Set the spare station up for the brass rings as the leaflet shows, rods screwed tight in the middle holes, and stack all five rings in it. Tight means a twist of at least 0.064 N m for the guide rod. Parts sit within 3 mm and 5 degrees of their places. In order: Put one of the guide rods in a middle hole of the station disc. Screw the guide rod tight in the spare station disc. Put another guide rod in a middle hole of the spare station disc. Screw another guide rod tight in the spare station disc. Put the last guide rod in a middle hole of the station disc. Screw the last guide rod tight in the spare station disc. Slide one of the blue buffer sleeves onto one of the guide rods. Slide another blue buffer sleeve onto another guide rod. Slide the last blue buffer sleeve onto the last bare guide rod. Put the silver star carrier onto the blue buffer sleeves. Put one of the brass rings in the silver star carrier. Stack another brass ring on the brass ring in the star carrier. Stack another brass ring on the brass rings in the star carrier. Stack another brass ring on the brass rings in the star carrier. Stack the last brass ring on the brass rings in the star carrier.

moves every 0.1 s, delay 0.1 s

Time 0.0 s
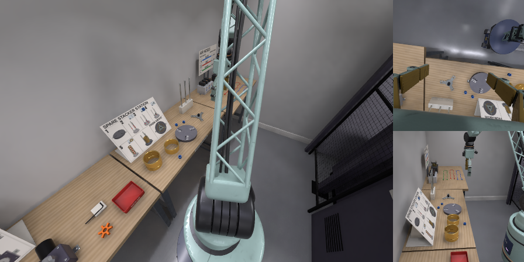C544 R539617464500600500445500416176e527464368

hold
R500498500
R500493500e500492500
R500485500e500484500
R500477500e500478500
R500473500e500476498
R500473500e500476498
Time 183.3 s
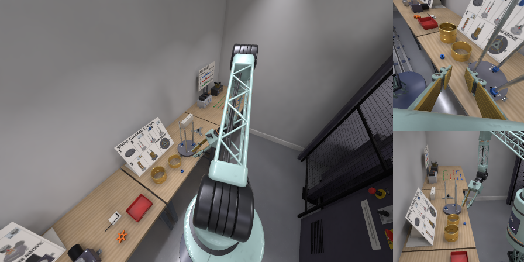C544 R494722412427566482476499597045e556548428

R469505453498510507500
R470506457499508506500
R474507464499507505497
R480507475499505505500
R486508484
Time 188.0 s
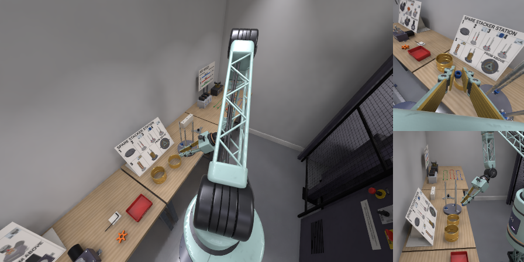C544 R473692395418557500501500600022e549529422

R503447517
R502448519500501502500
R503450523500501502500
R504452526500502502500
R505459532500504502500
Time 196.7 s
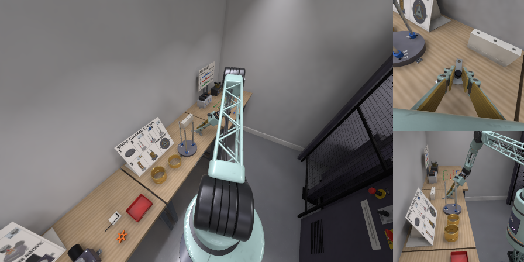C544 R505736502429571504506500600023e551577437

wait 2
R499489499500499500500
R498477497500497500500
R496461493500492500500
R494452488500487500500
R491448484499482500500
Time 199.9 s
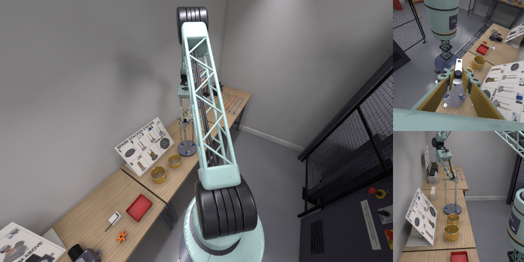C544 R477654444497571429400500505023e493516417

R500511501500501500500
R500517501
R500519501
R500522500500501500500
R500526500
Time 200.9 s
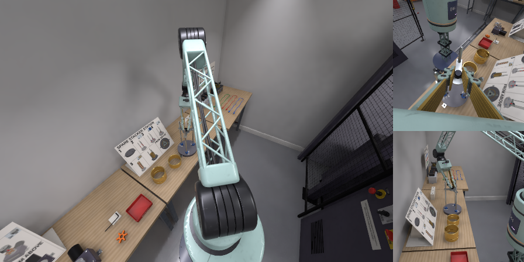C544 R477681444496570428400500506023e492534426

R500555500
R500555500
R500555500
R500550500
R501542500
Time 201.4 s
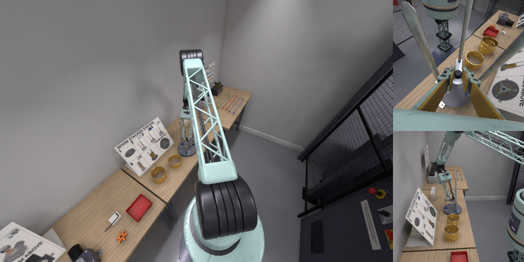C544 R477710444496570428400500506023e491557434

R501530500
R500520500
R500511501
R500507500501500500514
R500503500501500500507
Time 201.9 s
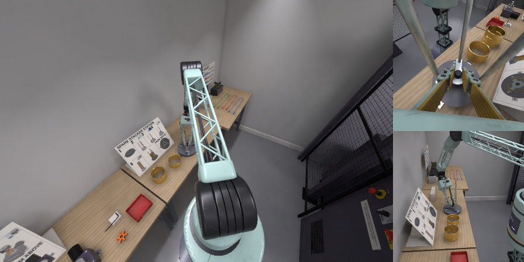C544 R477725444496570429400500506023e491569437

hold
hold
hold
hold
R501496511
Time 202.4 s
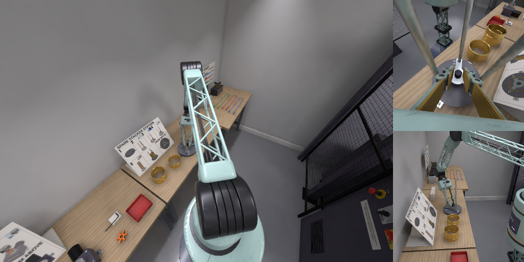C544 R477726444496571430400500506030e490569437

R501492523
R501488534
R499487538
R488484539501499500500
R475482535502499500500
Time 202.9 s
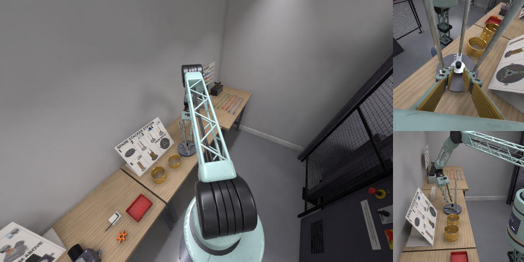C544 R477721458496571430400500506030e492573438

R460479525503499500500
R453477513504500500500
R450478496504500500500
R451479481503501500512
R455482470502502500500
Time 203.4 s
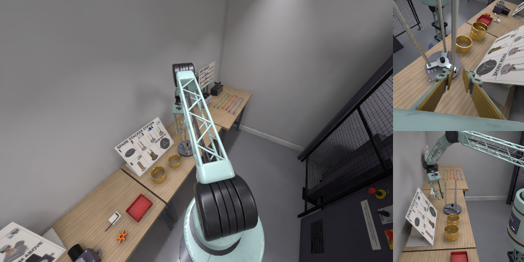C544 R456710465497575433400501505030e480571436

R458484464501502501530
R463487458
R467490454500501501536
R470493450
R474495449499501501524
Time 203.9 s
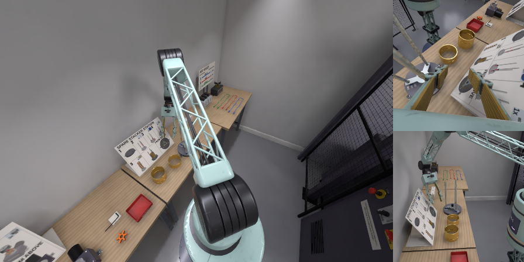C544 R438704447496576435400501506070e466552427

R478498448498500501500
R481500445497499501526
R484502444496499500500
R487504444494500500523
R492507443492501501500
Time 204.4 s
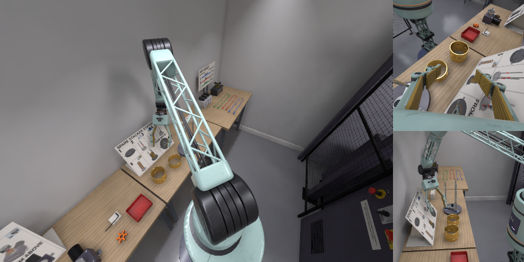C544 R425704417497574433400501505116e454541418

R496508442489502501500
R501510443487503501500
R503512444485504502500
R505514450485504502500
R505515458486504502500
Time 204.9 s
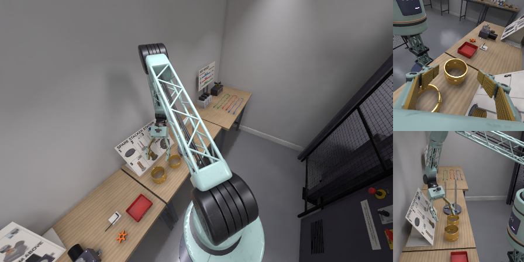C544 R424708391494563422400501509126e448545418

R504513470490503501500
R503512481494502501500
R502509490497501501500
R501506495
R501503498499500500500
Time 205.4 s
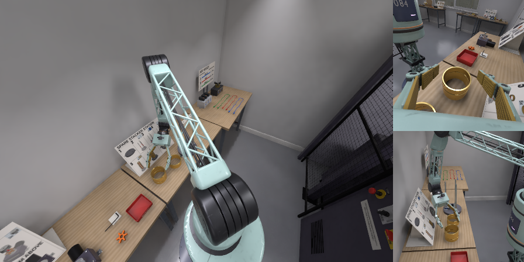C544 R426714377489551415401500513126e448557421

R500501499
hold
hold
R500511495500500500496
R500521491
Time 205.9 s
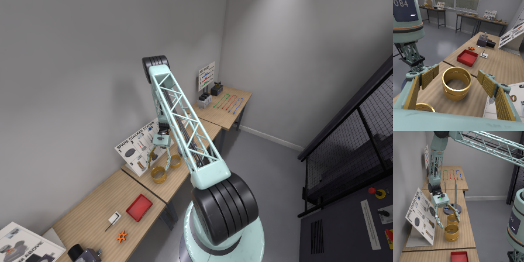C544 R426715377489550414401500513126e448559422

R500525491
R499521495501500500507
R500515498
R499509499
hold
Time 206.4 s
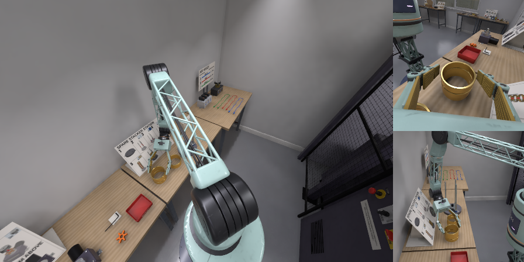C544 R426725373490550414401500512123e446568423

R500501500
hold
R500500500500500500474
hold
hold
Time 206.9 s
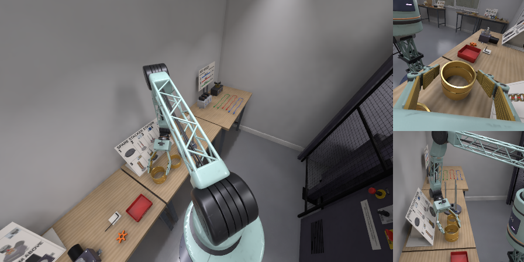C544 R426726373489550414401500512123e446568423

hold
hold
hold
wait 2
R501488500
R501474501
